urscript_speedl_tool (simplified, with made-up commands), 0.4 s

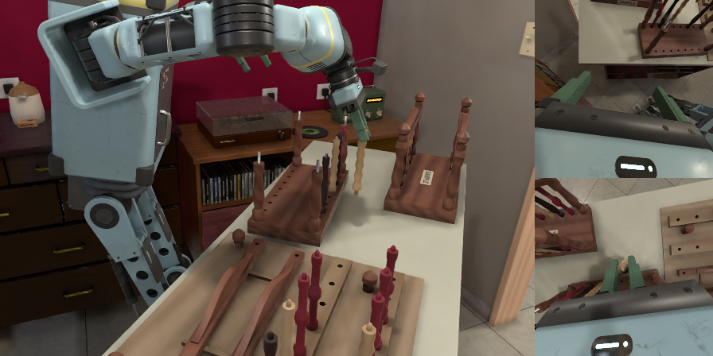R 225 331 959, 40 90 -14, -31 0 -95, 16. L -30 288 1530, 52 76 -38, -59 0 -81, 110. Base. Camera 585, 1 42 91, 100 -2 0

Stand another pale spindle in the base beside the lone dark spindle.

right: speedl(in_tool([-0.175, -0.104, -0.007, 0.00, 0.00, -0.02]), a=5)
right: rq_move(254)
left: speedl(in_tool([0.000, 0.000, 0.000, 0.00, 0.00, 0.00]), a=5)
left: rq_move(0)
set_base([0.000, 0.000, 0.000])
